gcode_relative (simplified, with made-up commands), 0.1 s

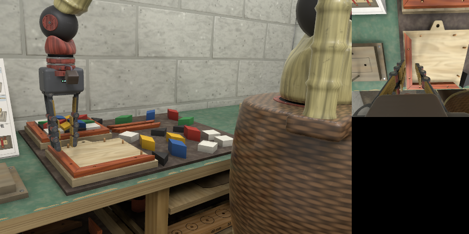R 536 330 945, 0 0 -100, -16 -99 0, 29. Base. Camera -138 673 1186, 65 -73 -23, -74 -67 5

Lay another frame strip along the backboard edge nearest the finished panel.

G91 G1 X7.4 Y-17.8 Z7.5 A0.1 B-0.1 C4.3 S34.2
